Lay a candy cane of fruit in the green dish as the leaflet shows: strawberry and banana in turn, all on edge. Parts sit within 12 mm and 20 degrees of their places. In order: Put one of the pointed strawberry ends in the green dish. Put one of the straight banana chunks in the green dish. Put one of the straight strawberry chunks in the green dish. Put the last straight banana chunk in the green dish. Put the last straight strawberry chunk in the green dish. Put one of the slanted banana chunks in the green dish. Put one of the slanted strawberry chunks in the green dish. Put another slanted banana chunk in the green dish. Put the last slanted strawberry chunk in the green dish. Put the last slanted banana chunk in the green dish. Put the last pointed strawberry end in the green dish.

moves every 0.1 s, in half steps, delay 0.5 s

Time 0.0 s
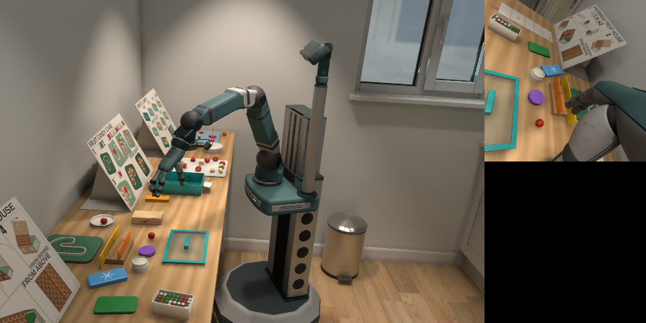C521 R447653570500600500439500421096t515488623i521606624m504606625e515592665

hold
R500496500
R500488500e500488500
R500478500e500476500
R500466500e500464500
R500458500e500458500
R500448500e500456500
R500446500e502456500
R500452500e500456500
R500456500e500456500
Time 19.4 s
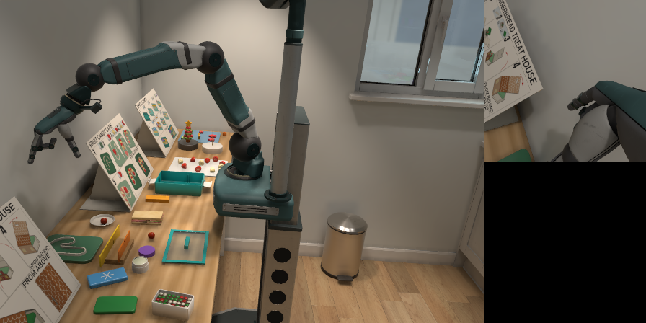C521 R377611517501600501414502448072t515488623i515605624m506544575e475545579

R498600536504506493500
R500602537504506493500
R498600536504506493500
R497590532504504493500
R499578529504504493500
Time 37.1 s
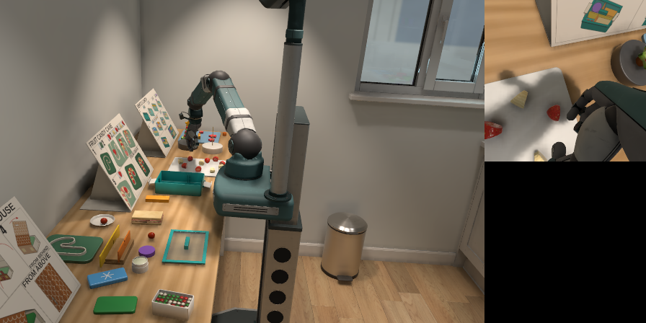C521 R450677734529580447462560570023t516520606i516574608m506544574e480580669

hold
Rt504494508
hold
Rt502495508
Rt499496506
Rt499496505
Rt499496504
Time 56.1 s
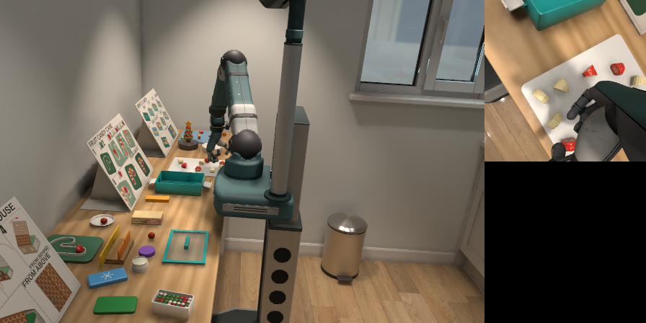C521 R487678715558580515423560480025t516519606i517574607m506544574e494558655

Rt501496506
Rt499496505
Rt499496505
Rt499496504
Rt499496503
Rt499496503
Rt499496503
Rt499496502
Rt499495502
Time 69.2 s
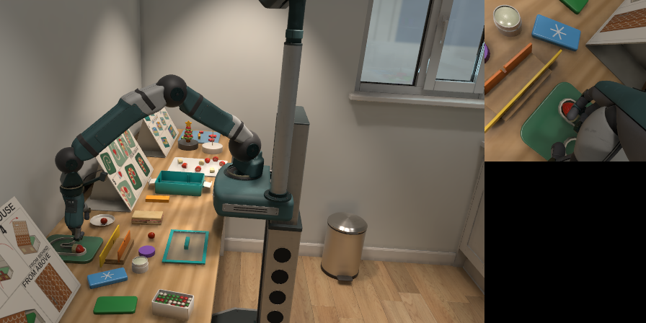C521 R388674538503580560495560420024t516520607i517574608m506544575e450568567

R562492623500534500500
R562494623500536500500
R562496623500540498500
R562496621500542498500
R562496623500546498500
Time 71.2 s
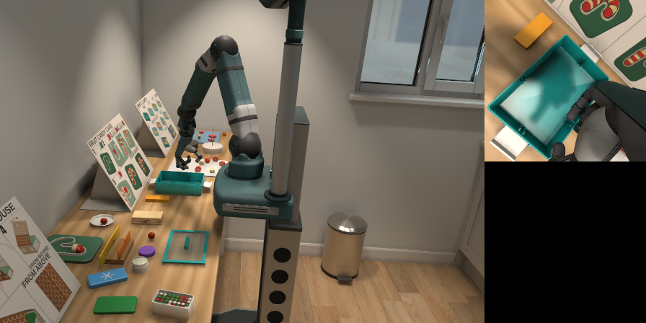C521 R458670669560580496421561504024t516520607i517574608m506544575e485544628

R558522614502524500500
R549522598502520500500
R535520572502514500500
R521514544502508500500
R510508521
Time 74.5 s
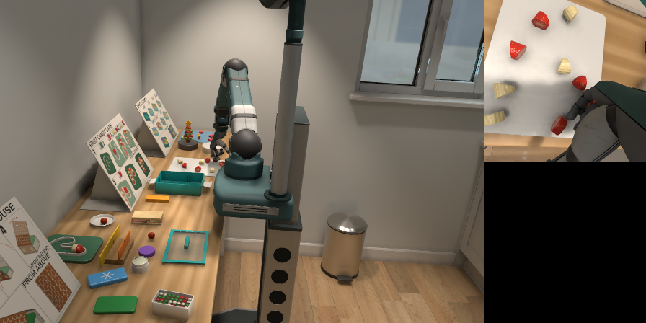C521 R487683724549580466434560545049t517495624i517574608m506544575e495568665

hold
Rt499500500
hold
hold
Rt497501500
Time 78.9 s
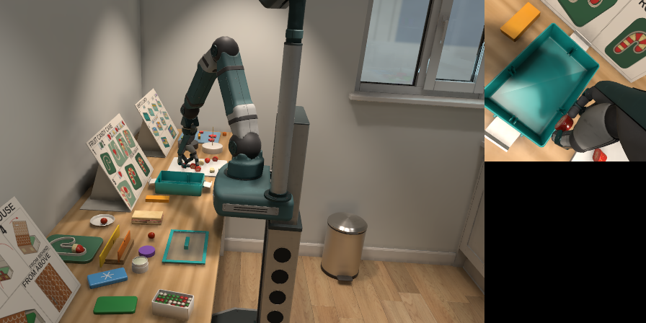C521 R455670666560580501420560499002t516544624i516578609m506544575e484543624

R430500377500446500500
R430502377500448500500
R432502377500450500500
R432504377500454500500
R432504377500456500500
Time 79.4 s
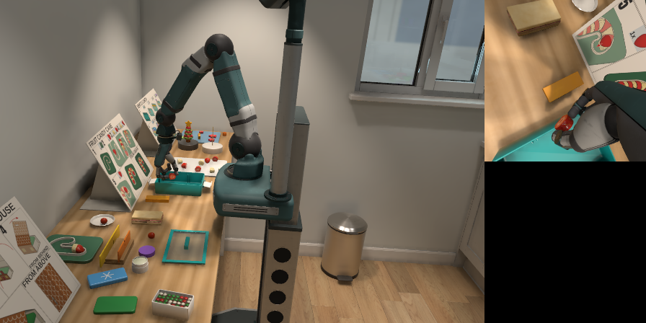C521 R439669637554580527428560465002t516544624i516578609m506544575e481541612

R432506377500460500500
R430506377500462502500
R430506377500464502500
R430508377500468500500
R432510377500470500500
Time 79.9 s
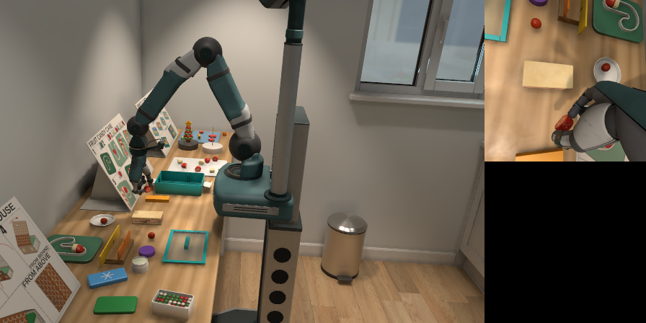C521 R420669604536580549453560435002t516544624i516578609m506544575e471544599

R432510377500472502500
R433512375500474502500
R432516377500476502500
R436520387500480502500
R447520403500484502500
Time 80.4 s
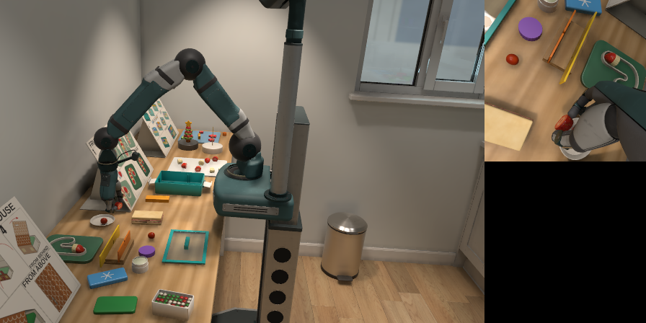C521 R401670571517580558479561423002t516544624i516578609m506544575e459553584

R461516431500488502500
R475512457500492502500
R488506481
R495502495
hold
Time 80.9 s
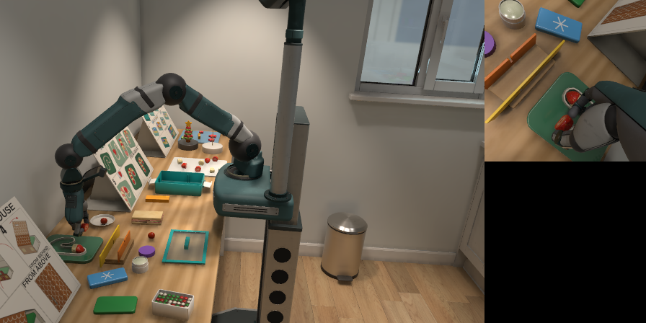C521 R383674539503580560497561420002t516544624i516578609m506544575e447571567

hold
R500502502500498500500
R500506502
R500512502
R500516502
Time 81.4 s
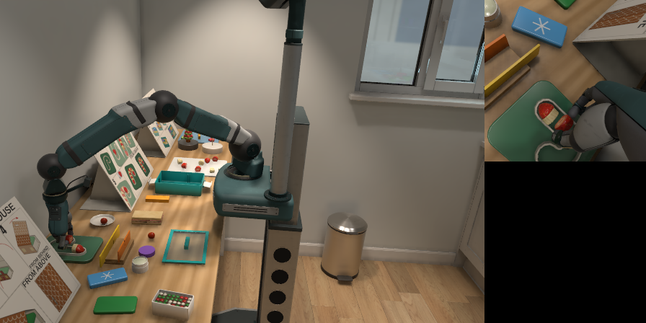C521 R377677528499580560501560420002t516544624i516578609m506544575e443581561

R500518500
R502518500
R502518500
R504516501
R504512501
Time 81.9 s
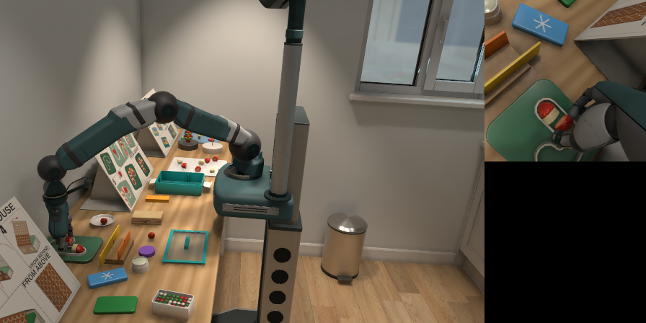C521 R377678528498580560502560420002t516544624i516578609m506544575e443582561

R504510501
hold
R500502498
hold
R500500500
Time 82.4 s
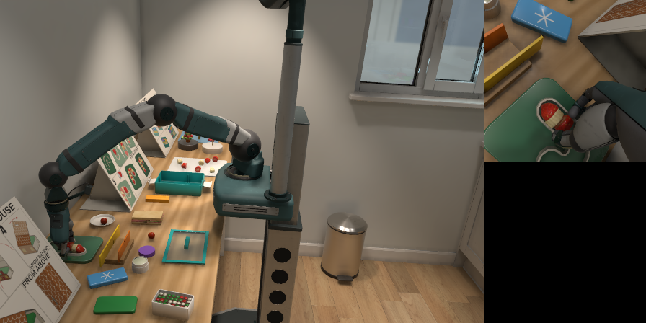C521 R378683528499580560502560420002t516544624i516578609m506544575e442584560

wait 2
Rt502488503i500499500
Rt504490502i500499500
Rt504490502i500501500
Rt503493501i500501500
Rt500498499
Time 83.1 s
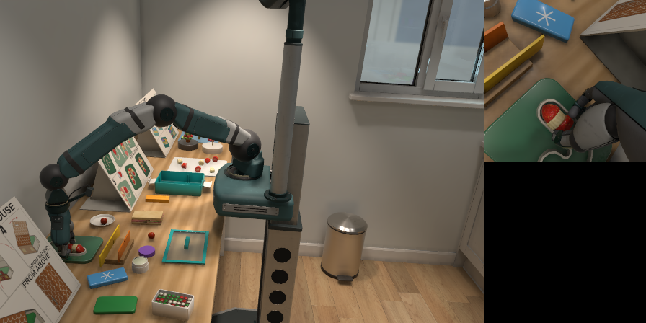C521 R378684528498580560502560420002t516544624i516578609m506544575e442584560

Rt498499499
Rt498499499
Rt498497499
Rt498496499
Rt499495500
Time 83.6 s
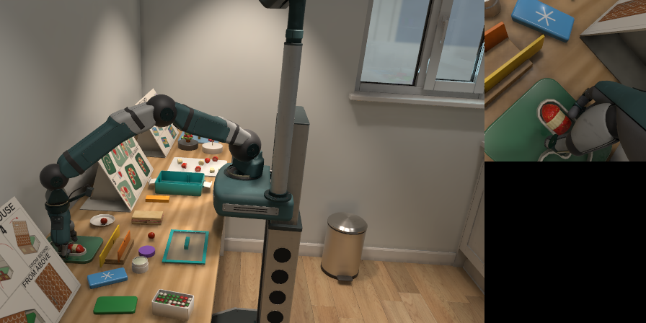C521 R378684528498580560502560420014t521532626i516578608m506544575e442584560

Rt499493500
Rt499493500
Rt499489499i501496499
R501498496500498500500t499492492
R500494492t499495483
R499488494t499498484
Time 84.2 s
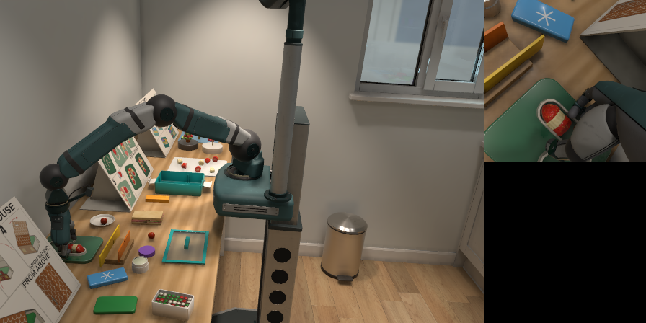C521 R378684528498580560502560420018t518528625i516578608m506544575e442584560

R500482498t499502491
R502472500t499500503i500494498m500500498
R501462502t500499501i500499500m500500499
R507458512500502500500t500504497i500497500
R516462526500508500500t501512493i501493498m500500498
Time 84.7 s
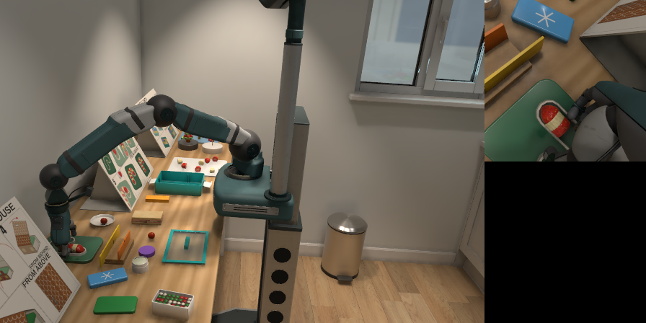C521 R378683527498580560503560420027t517518613i517575608m506544575e442584559

R533468553500514500500t501518492i502486494m500500497
R545474578500522500500t500497500i499505501m500500501
R557480600500528500500
R566486612500532498500
R570488615500536498500
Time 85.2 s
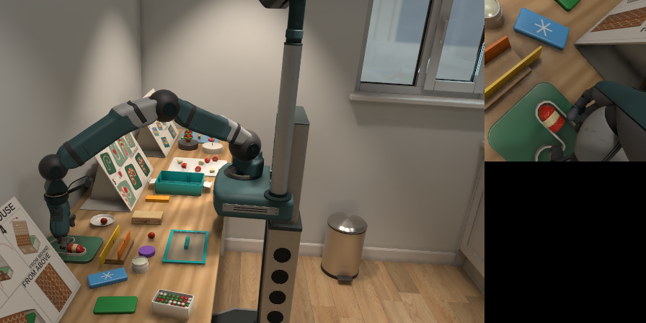C521 R379676528498580560502560420025t516518609i517572607m506544574e444579561

R570490615500538498500t500499500
R568492614500540498500
R567492616500542498500
R569494617500546500500
R569494617500548500500
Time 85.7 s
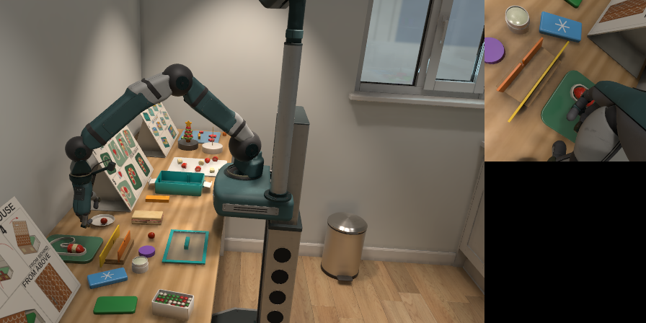C521 R392669550511580559485560421023t516521606i516573607m506544574e454560574

R567494616500550498500
R567496616500554498500
R567498616500558498500
R569498617500562500500
R569500617500564500500
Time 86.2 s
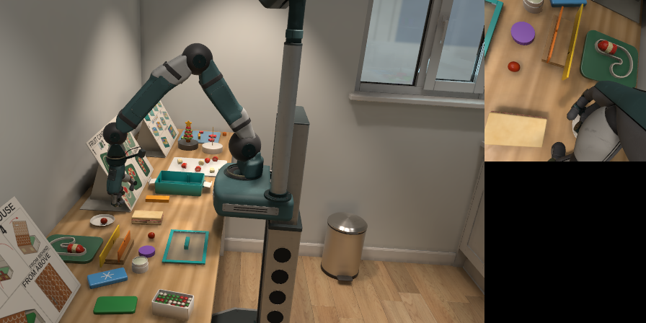C521 R412667581532580550456560433024t516520606i516574607m506544574e467547590

R569500617500566500500
R569502619500570500500
R567502618500572500500
R567504618500570500500
R571504619500570500500
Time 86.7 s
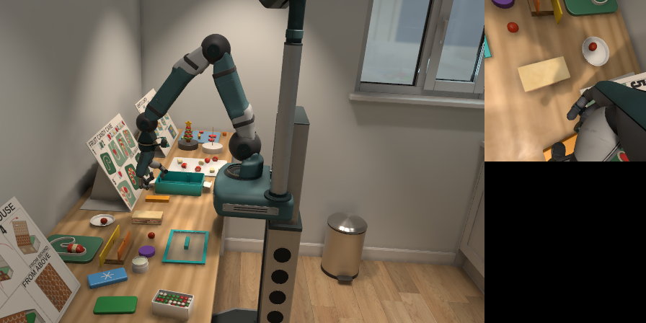C521 R434666615555580524427560468024t516520606i516574607m506544574e483540605

R571506619500570500500
R569506619500568500500
R571508619500564500500
R570510621500560500500
R571516619502556500500
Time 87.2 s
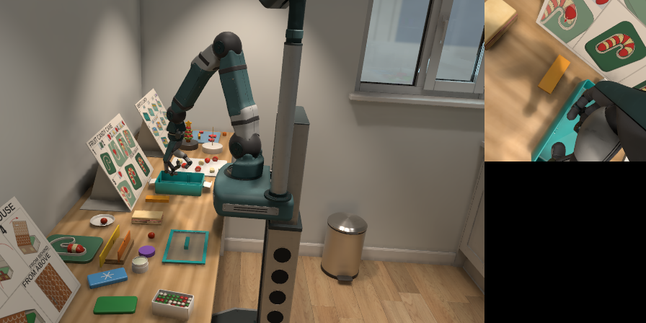C521 R451667642559580489421560515024t516520606i516574607m506544574e488539614

R569524617502554500500
R563532607502546500500
R556536593502536500500
R540532567502524500500
R523522542502516500500
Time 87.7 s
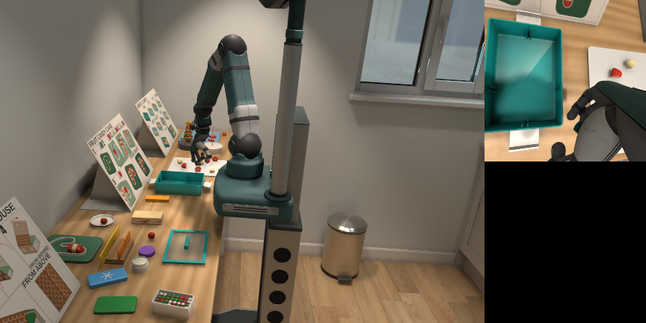C521 R469669672542579456445561557024t516520606i516574607m506544574e493543630

R510512521
hold
hold
hold
Rt503495508
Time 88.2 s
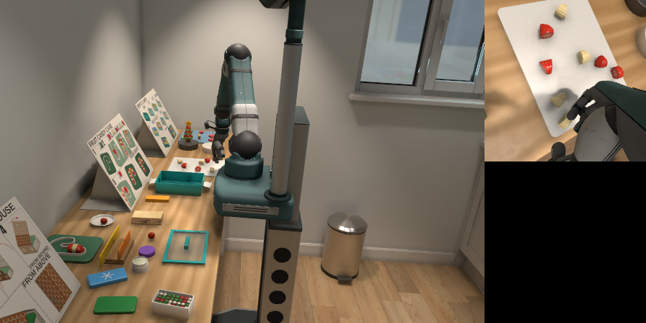C521 R484677697522580443471561574024t516520606i516574607m506544574e497552648

hold
Rt502495507
Rt500496506
Rt499496505
Rt499496504
Rt499495504
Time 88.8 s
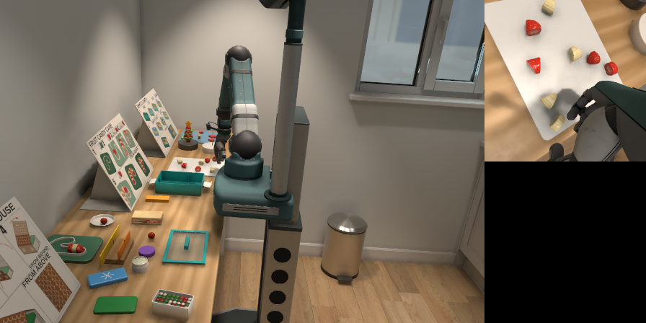C521 R485678699520580443473560575027t518517611i516574607m506544574e498553650

Rt499495503
Rt499495503
Rt499495502
Rt499495502
Rt499495501
Rt501498500
R500506502500498500500t501498500
R498514501500496500500
R498522501t501497500
R500526502500498500500
R500526500t501499500
R500524498t501499500
R500516500t501498500
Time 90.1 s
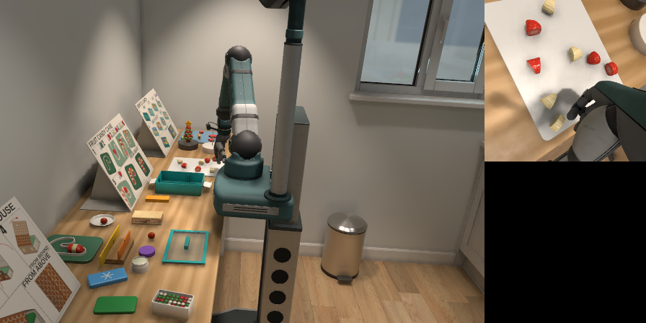C521 R485679699520580444473560575044t517500624i516574607m506544574e498554651

R500510500t501498500
R500506500t501499500
Rt501499500
Rt500498500
Rt501498500
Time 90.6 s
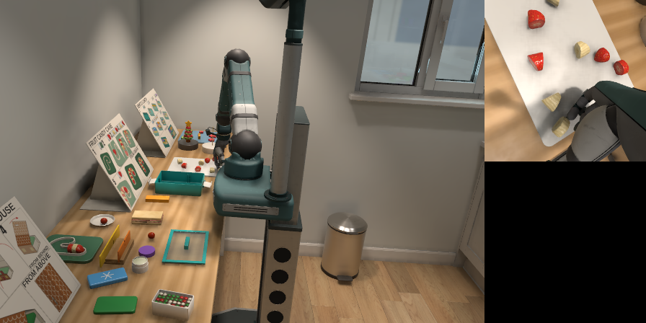C521 R485685700521580444472560575047t519497624i516574607m506544574e497557655

Rt501500500
hold
Rt497500500
Rt495507502
Rt494510502
Rt496511502
Rt498511501
Rt499510501
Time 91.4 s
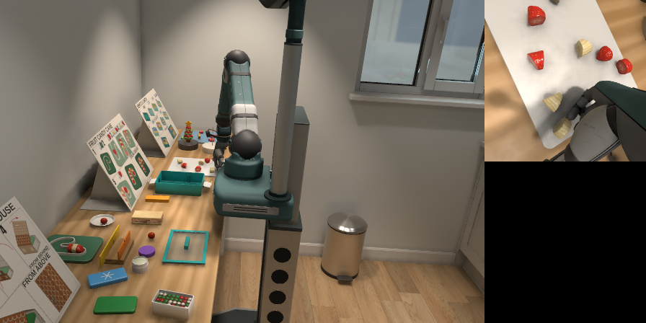C521 R485687700521580444472560575050t521494624i516574607m506544574e497558655

Rt501510501
Rt503510501
Rt503510500
Rt502511500
Rt501510500
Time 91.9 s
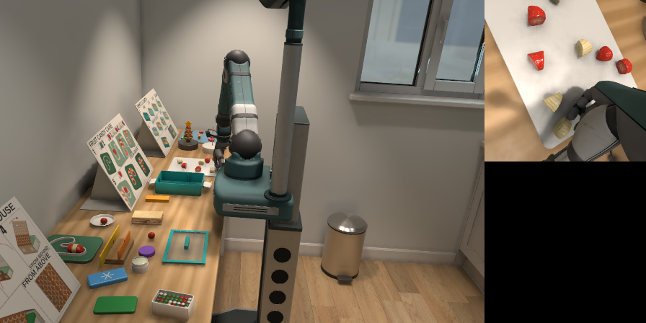C521 R485687700521580444472560575038t514506626i516574607m506544574e497558655

Rt499510499
Rt498510499
Rt498510498
Rt499511498
Rt501511497
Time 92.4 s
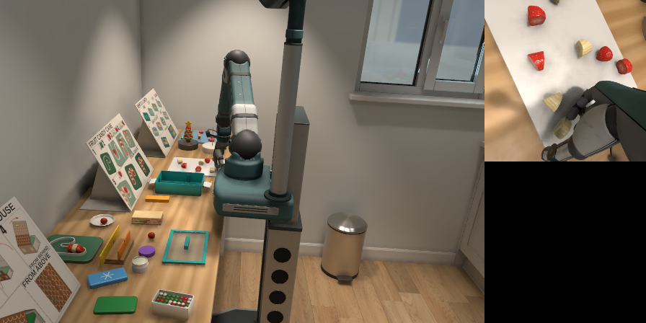C521 R485687700521580444472560575023t517521627i516574607m506544574e497558655

Rt501511497
Rt501511496i500499500
Rt501509497
Rt502507498
hold
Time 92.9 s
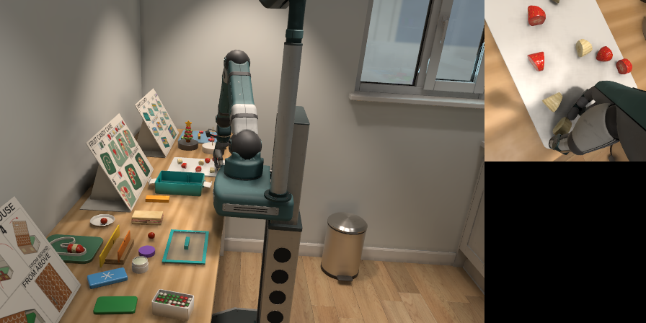C521 R485687700521580444472560575007t515537626i516574607m506544574e497558655

hold
R500500500
R500492500
R500480500
R500464498
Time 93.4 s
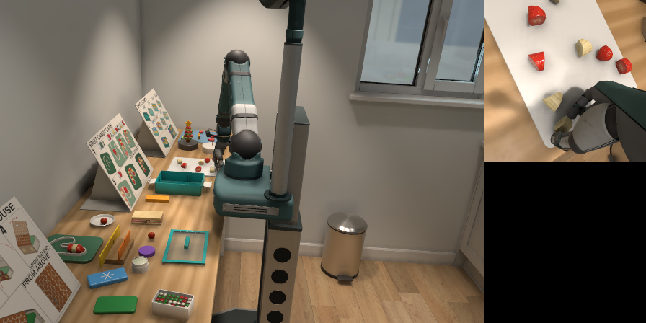C521 R485686700521580444472560575004t516541625i516576608m506544574e497558655

R499450496
R493446488500496500500
R484452474500488500500
R467462447498478500500
R450470425498468500500
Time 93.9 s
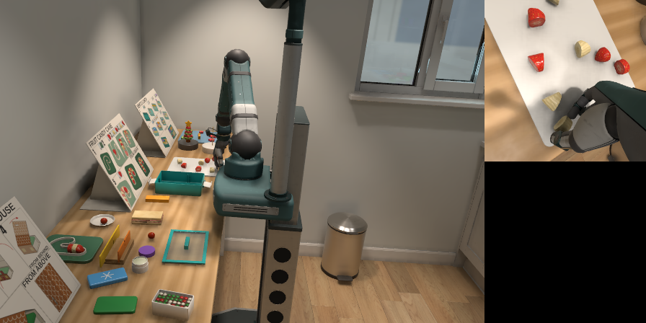C521 R485684700521580444472560575004t517541625i516576608m506544574e497556654

R438478403500458500500
R431486389500450500500
R428490385498446500500
R428492387498442500500
R428492387500438500500
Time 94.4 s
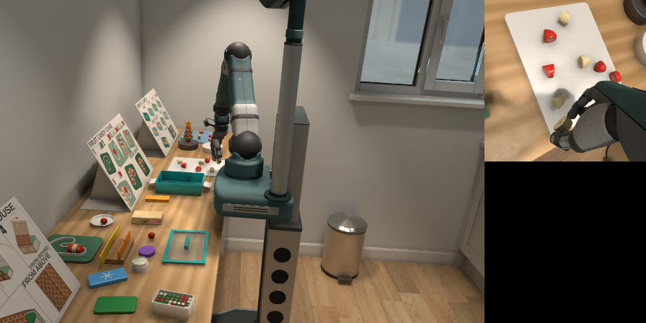C521 R480671691528580447463560571004t517541625i516576608m506544574e496547640

R426494384500434500500
R426494384498432500500
R426496384498432500500
R426496384500430500500
R426498384500430500500
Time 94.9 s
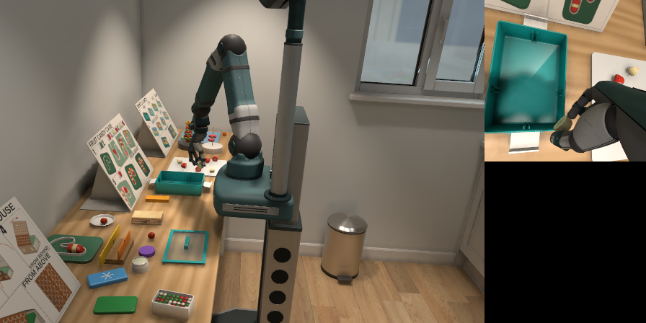C521 R462668662550580467433560544004t517541625i516576608m506544574e491540622

R426498384500432500500
R426500384500432500500
R426502384500436500500
R424502384500440500500
R424502384500442500500
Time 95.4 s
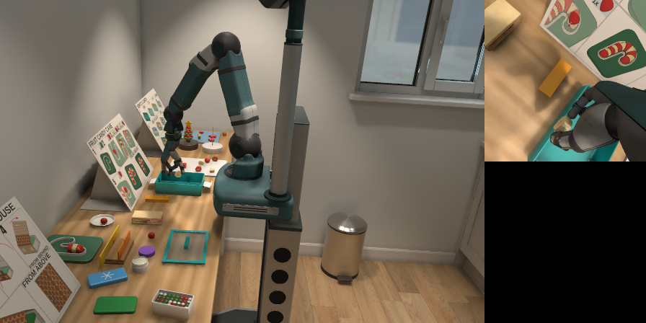C521 R445666635560580500420560500004t517541625i516576608m506544574e486539611

R424504384500446502500
R426506384500450502500
R426506384500452500500
R425508382500454502500
R425508382500458502500
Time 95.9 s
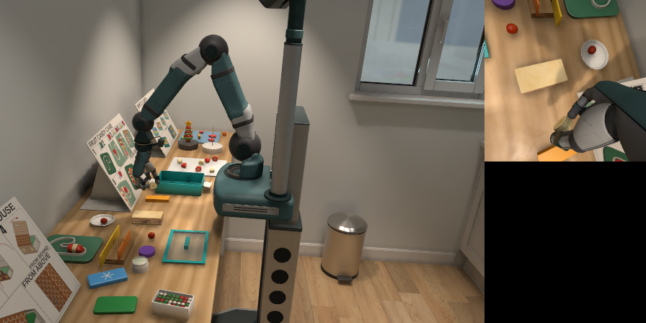C521 R425666605549580535436561453004t517541625i516576608m506544574e476542601

R425508382500460502500
R424512384500462502500
R424518384500464500500
R426524384500466500500
R432530394500470502500
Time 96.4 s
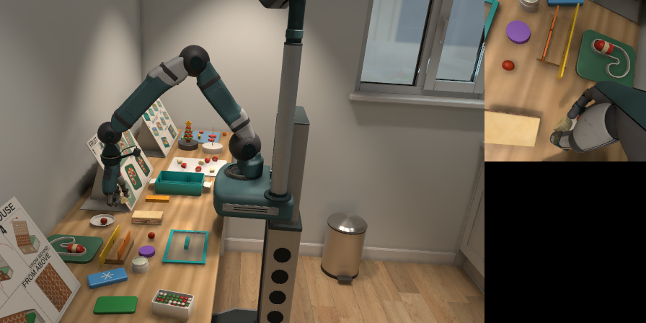C521 R404667574528580554464561429004t517541625i516576608m506544574e462550587

R443534411500476502500
R459528439500482502500
R474522463500488502500
R488512483
hold
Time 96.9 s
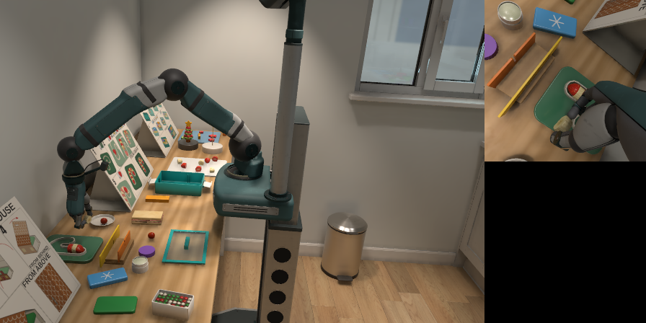C521 R384670543508579560491561421004t517541625i516576608m506544574e448568569

R500500500
hold
hold
R500504500500494500500
R500506498500490500500
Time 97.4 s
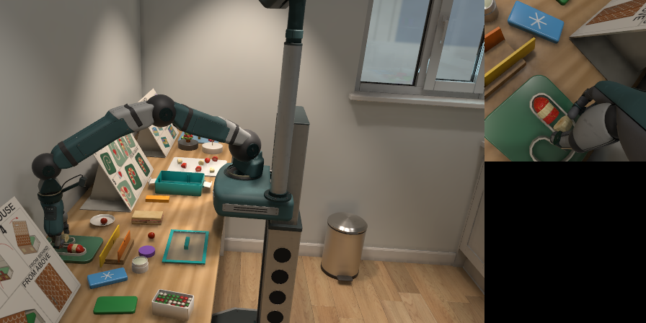C521 R374677528499580560502560420004t517541625i516576608m506544574e441585561

R500512498
R500518500500496500500
R500520500
R500518500
R502516500
R504516501
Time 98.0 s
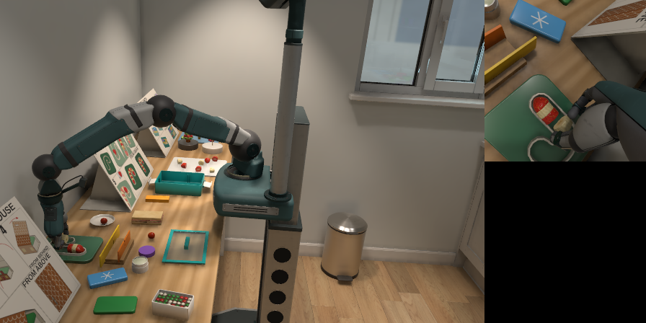C521 R374677528496580560505560420004t517541625i516576608m506544574e442585560

R504512501
R502508500
R502506500
hold
hold
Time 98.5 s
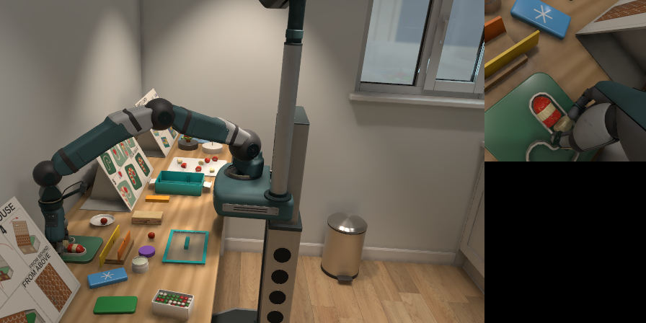C521 R374682527495580560507560421004t517541625i516576608m506544574e441587560

R500500500
hold
hold
Rt500489503i500499500
Rt504490502i500499500
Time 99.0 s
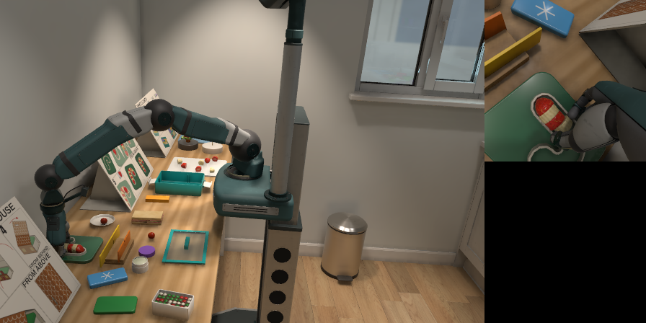C521 R375685527495580560507560421004t517541625i516576608m506544574e441588559

Rt504490502i500501500
Rt503498500i500501500
Rt499498499
hold
Rt498499499
Rt498499499
Rt499498499
